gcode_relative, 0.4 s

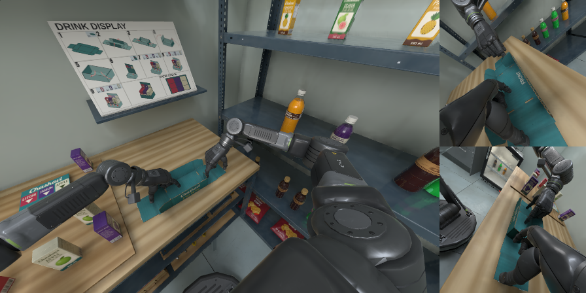R 431 -277 31, -1 0 -100, 5 100 0, 50, tips 15 2 125, 15 91 125, 6 44 74, -10 40 66, -22 39 60. L 464 -58 12, 0 -1 -100, -7 100 -1, 70, tips 15 13 122, 15 -102 124, 6 -43 75, -10 -40 66, -21 -39 60. Base. Head -34 40. Camera 76 -50 548, 62 -43 -66, -56 -83 1

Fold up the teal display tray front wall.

T1 G91 G1 X-9.1 Y33.6 Z-2.4 A0.0 B0.0 C0.0 S51.1
T1 M100 (index) 0.2 1.3 0.1
T2 G91 G1 X0.3 Y0.3 Z-0.1 A0.0 B0.0 C0.0 S55.0
